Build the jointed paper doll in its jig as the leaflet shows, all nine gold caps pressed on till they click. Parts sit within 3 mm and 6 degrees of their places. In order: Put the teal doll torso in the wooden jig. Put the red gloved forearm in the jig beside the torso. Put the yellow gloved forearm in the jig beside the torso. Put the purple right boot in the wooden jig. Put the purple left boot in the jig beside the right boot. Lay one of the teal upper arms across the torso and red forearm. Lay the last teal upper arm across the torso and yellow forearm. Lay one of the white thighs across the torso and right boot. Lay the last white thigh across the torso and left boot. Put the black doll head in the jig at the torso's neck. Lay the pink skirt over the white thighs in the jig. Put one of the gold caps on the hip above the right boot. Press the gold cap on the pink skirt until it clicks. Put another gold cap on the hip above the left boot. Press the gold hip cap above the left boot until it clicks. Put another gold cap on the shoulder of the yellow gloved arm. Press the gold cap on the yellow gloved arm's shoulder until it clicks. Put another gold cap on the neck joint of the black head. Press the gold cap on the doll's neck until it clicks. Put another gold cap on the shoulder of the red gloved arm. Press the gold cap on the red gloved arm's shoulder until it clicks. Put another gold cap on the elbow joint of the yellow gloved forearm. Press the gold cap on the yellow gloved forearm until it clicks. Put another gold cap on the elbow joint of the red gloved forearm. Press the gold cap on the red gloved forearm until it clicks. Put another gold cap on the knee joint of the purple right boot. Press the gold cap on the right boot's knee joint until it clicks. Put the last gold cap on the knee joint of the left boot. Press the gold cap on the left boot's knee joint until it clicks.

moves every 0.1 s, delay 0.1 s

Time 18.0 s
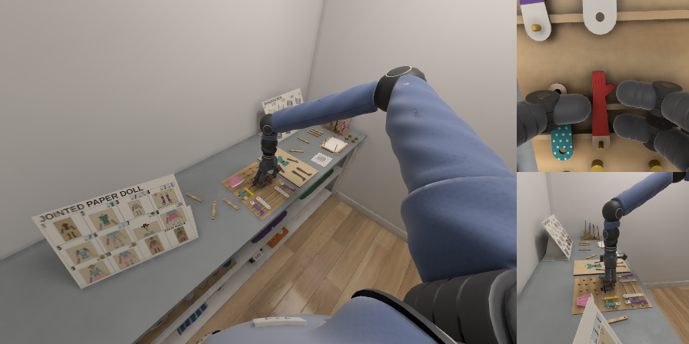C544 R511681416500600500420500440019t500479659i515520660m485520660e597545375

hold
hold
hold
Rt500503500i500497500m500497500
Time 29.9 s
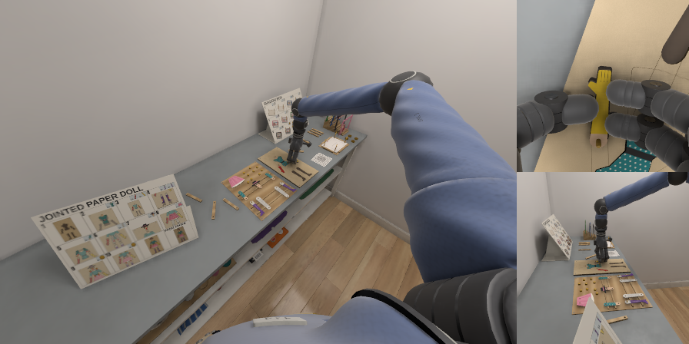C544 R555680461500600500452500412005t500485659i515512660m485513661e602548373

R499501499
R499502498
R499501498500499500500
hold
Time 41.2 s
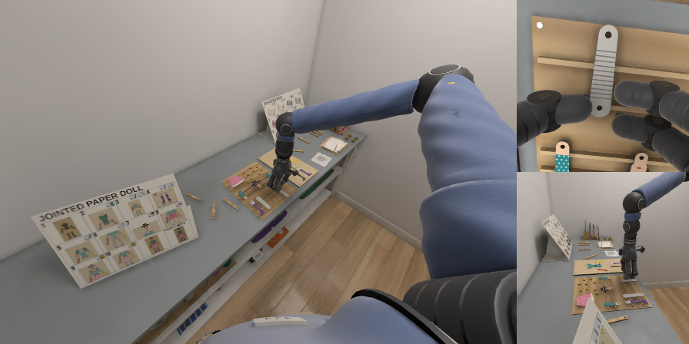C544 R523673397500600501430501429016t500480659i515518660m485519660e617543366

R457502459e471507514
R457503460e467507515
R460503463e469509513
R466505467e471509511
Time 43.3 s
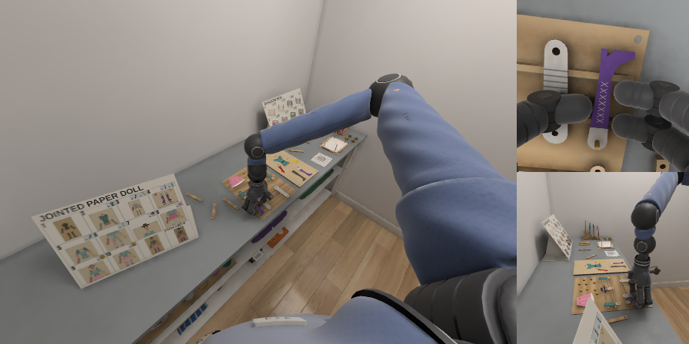C544 R496681371500600500430500429016t500480659i515518660m485519660e593550377

R499499499
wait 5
Rt500501500i500499500m500499500
Rt500505500i500495500m500495500
Rt500505500
Rt500505500i500495500m500495500
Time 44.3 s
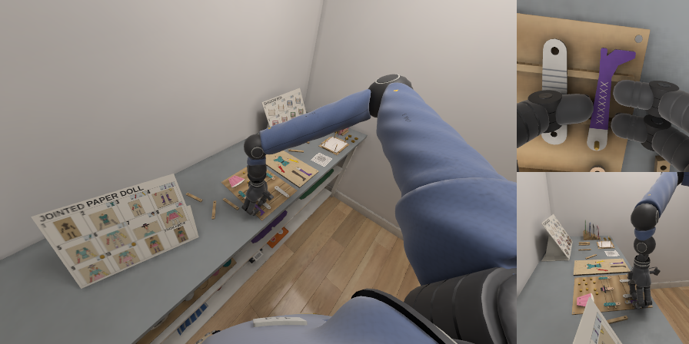C544 R496681371500600500430500429013t500481659i515517660m485518660e592550377

Rt500504500i500495500m500495500
Rt500499499i500499499m500499499
R500499499t500501498i500498498m500498498
Rt500502497m500498498
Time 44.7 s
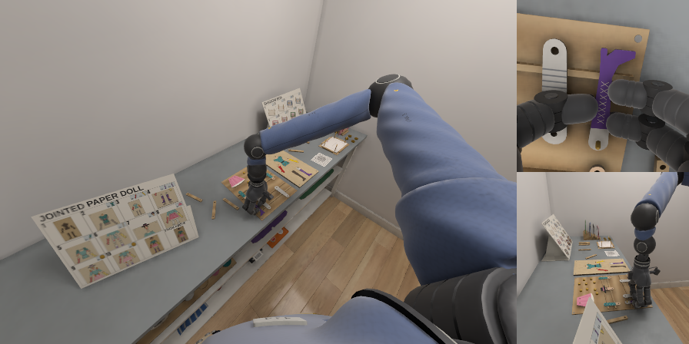C544 R496681371500600500430500429007t500484659i515513660m485514660e593550377

Rt500504498i500498499m500498499
R499495499
R499489499
R505487504
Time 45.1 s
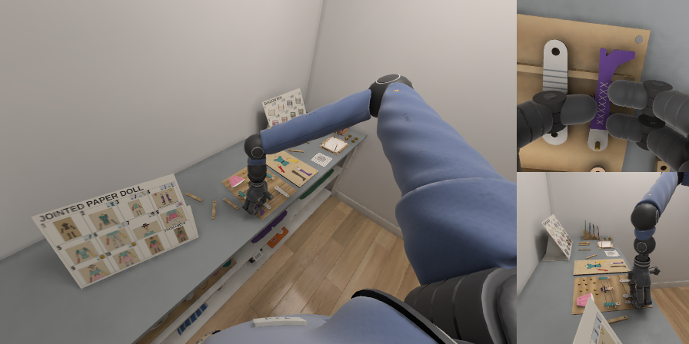C544 R496680371500600500430500429007t500484659i515513660m485514660e593549377

R514488513
R526490524
R536493533e534492487
R541495538
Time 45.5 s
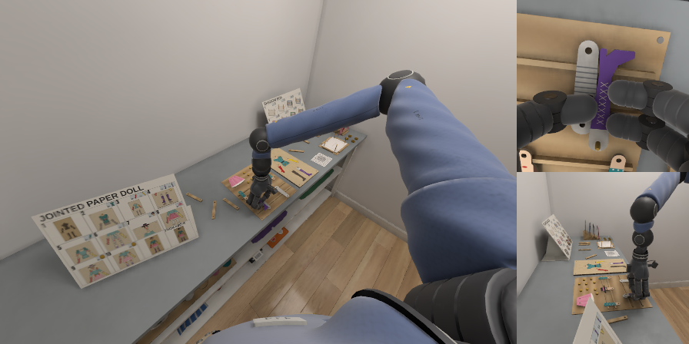C544 R503676377500600500430500429007t500484659i515513660m485514660e600547374

R542496540
R542498539
R542497539
R542499539e524498487
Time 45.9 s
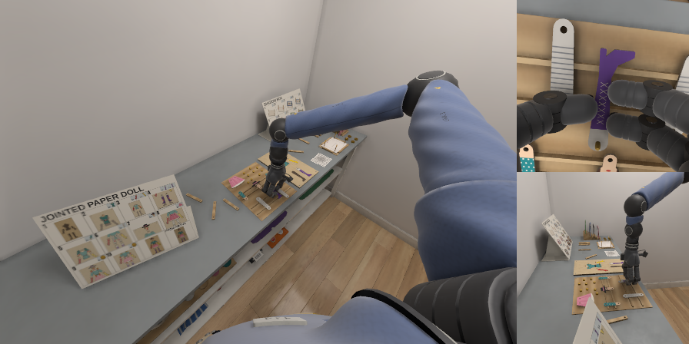C544 R521676394499600499430499428007t500484659i515513660m485514660e615546367

R543500539e518497489
R542501539501500499500
R542501540
R540505536
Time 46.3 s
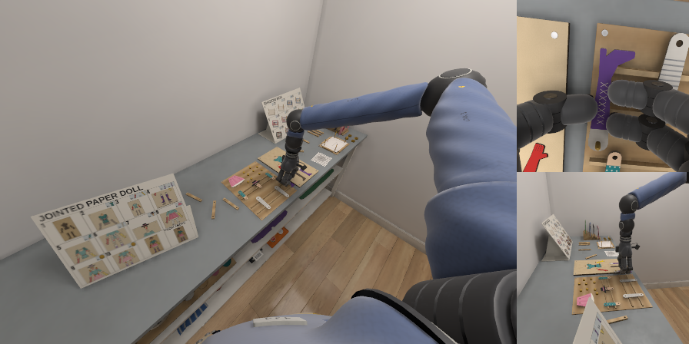C544 R540675412499600499430499428007t500484659i515513660m485514660e624544362

R537507533e506505497
R527508525e501504500
R515508515
R507506506
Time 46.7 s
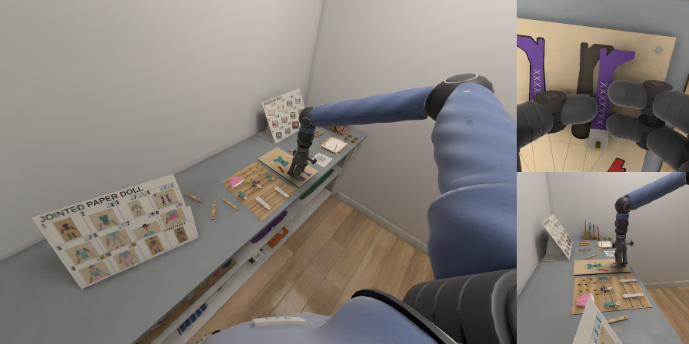C544 R555679426499600499430499429007t500484659i515513660m485514660e627546360

hold
hold
hold
hold
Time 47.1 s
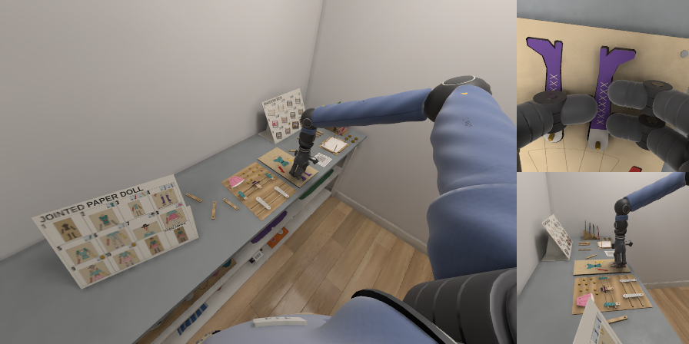C544 R557681428500600500430500429007t500484659i515513660m485514660e627547360

R499499499
R498499499
hold
hold
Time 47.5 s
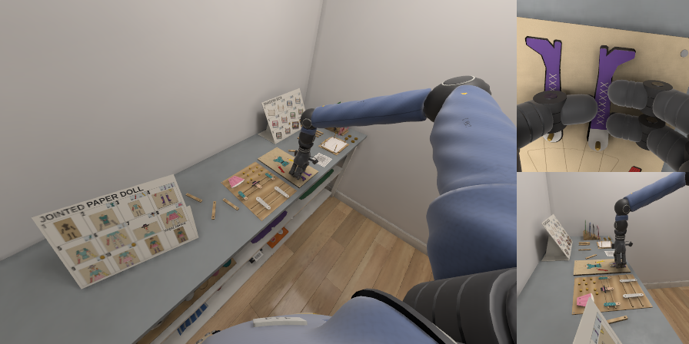C544 R557681428500600500430500429007t500484659i515513660m485514660e627547360

hold
R500500498500501500500
R500501498500502500500
hold
R500499499
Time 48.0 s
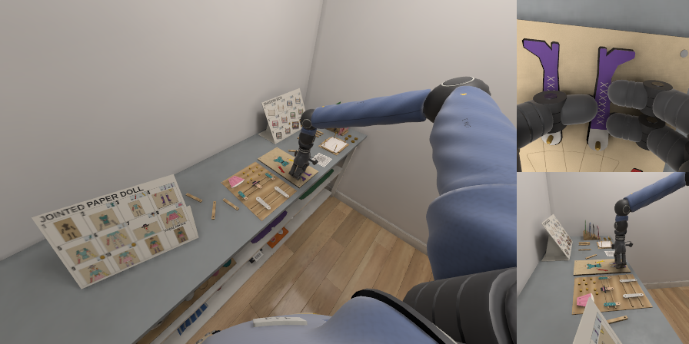C544 R557682428500600500429500430007t500484659i515513660m485514660e627548360

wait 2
Rt500502498
Rt500501500i500499500m500499500
Rt500499500i500501500m500501500
Rt500498500i500503500m500503500
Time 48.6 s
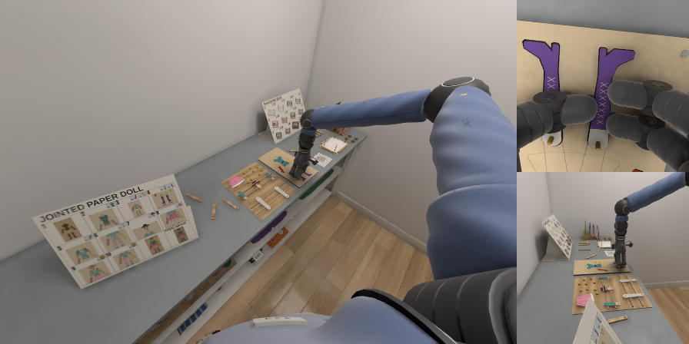C544 R557682428500600500429500430007t500484659i515513660m485514660e627548360

Rt500496500i500504500m500504500
Rt500497500i500504500
hold
hold
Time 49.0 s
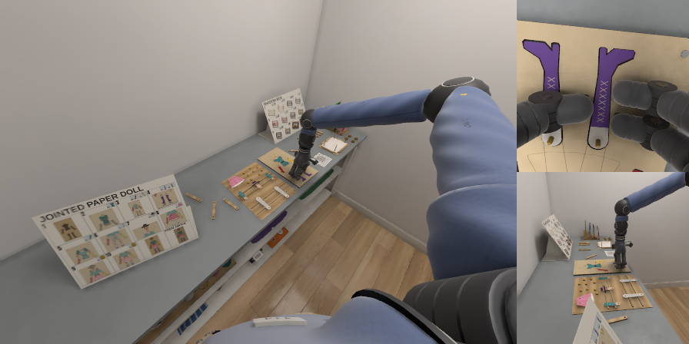C544 R557682428500600500429500430015t500480659i515518660m485518660e627548360

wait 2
R499492499t500497500i500504500m500504500
R497485499
R489481498
R477481497
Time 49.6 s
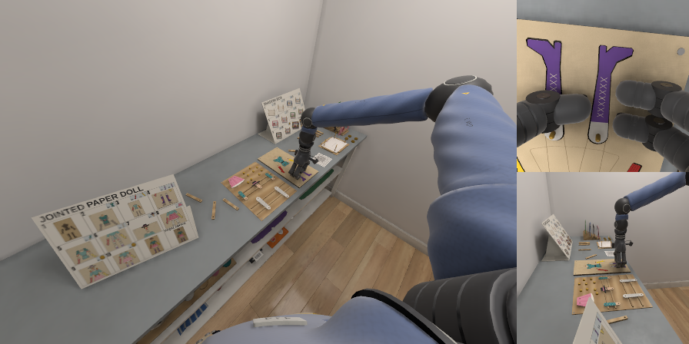C544 R556678428500600500429500430021t500478659i515521660m485521660e627546360

R461485497e476496514
R448490496e466497519
R442495495e460500521
R443499494e460505520
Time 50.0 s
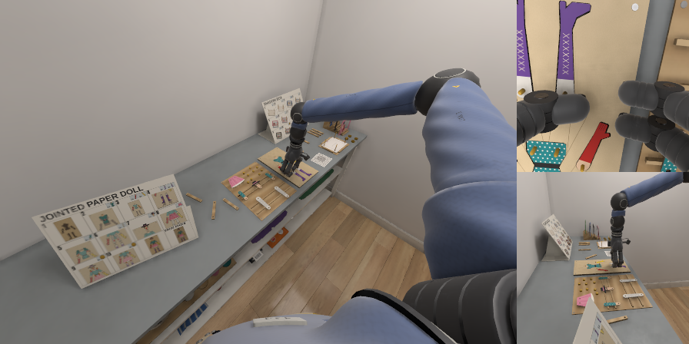C544 R541673427500600500429500430022t500477659i515522660m485522660e618543365

R447502494e462508518
R454505495e466508515
R468508497
R482508498
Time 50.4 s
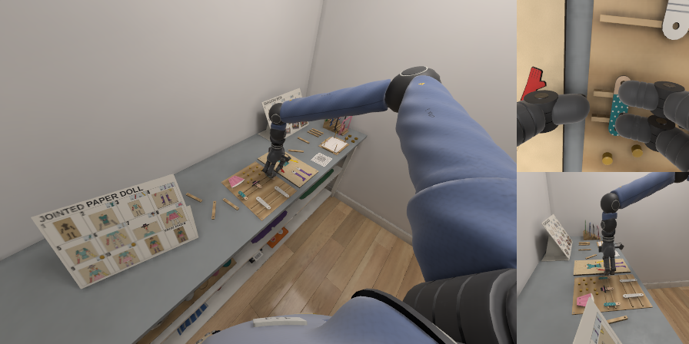C544 R519674425500600500429500430022t500477659i515522660m485522660e602545373

R493504498
R498500498
hold
hold
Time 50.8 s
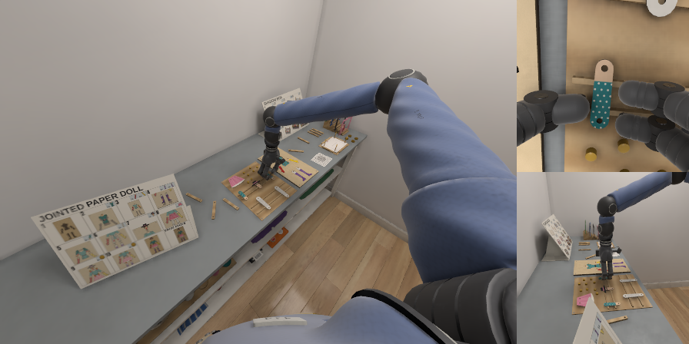C544 R515677425500600500429500430022t500477659i515522660m485522660e599547374

hold
R499500500
R499502500
R499504499
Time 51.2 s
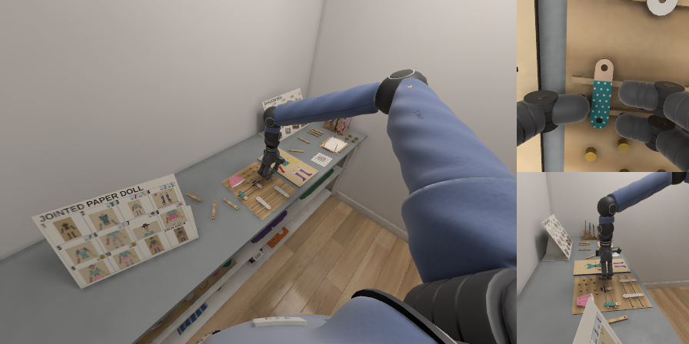C544 R515677425500600500429500430022t500477659i515522660m485522660e599547374

R500504499
R500504499
R499503499
R499502498
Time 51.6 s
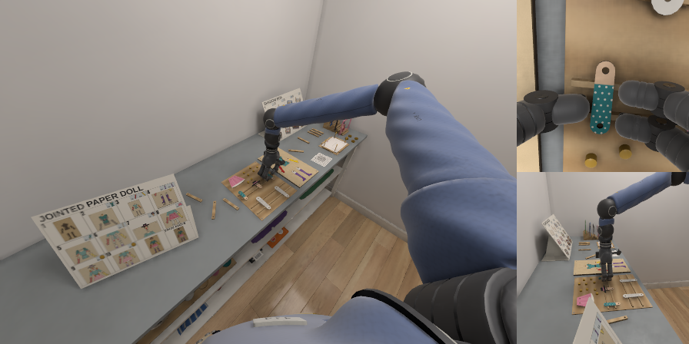C544 R515680425500600500429500430022t500477659i515522660m485522660e598548375

R499502499
R500502499
R500501499
R500498499
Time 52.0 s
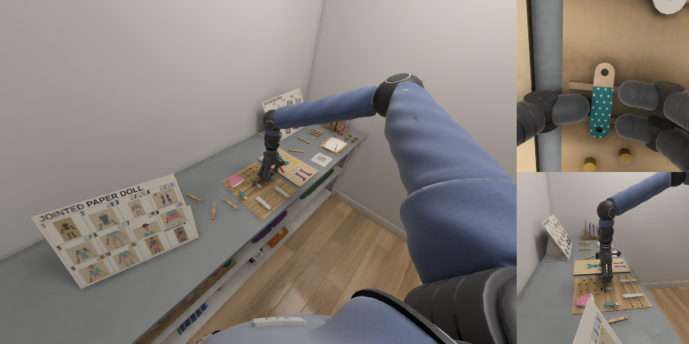C544 R515681425500600500429500430022t500477659i515521660m485522660e598549375

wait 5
Rt500507500i500495500m500495500
hold
Ri500495500m500495500
Rt500503500i500495500m500495500
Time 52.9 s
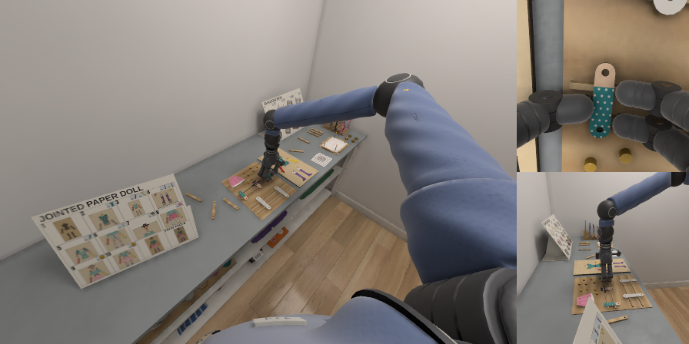C544 R515681425500600500429500430012t500483659i515518660m485518660e598549375

Rt500498500i500495500m500499500
Rt500499499i500499499m500499499
Rt500502497i500499498m500498498
Ri500501499
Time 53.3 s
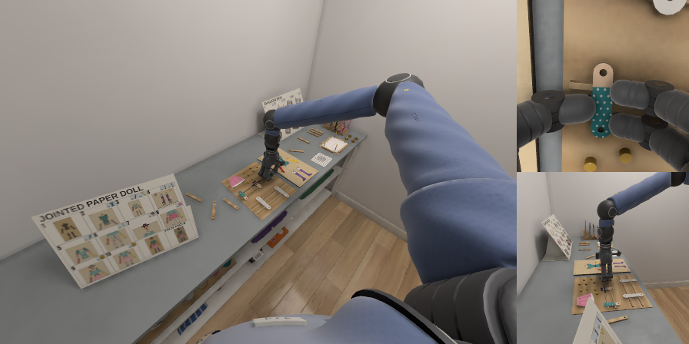C544 R515681425500600500429500430011t500482659i515515660m485516660e598549375

R499497499t500504499i500499500m500497499
R499492499t500503499
R500487501501501500500
R504485511501504500500i500498499
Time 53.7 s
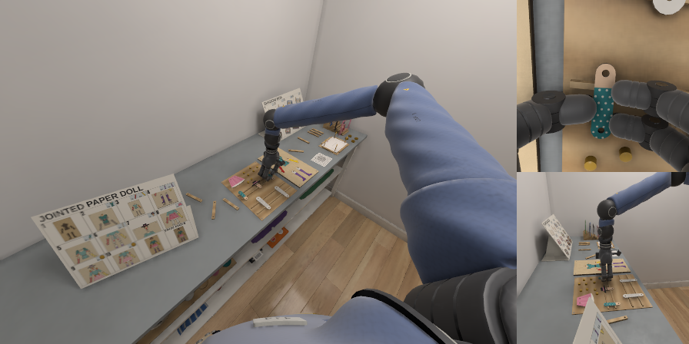C544 R515680425500600500429500430011t500483658i515516660m485516660e598549374

R509486525500508500500
R515491541500515500500
R519496551500521499500
R519501551500521499500e481510507
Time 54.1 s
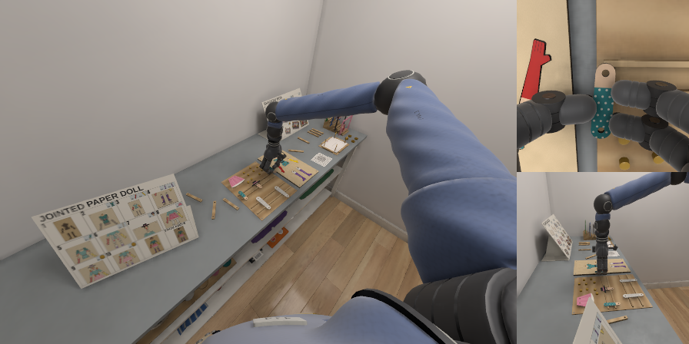C544 R519675436499600500420500440011t500483658i515516660m485516660e598548375

R516505543501518500500e481511506
R511507529501512499500
R507507515501505499500
R501503506
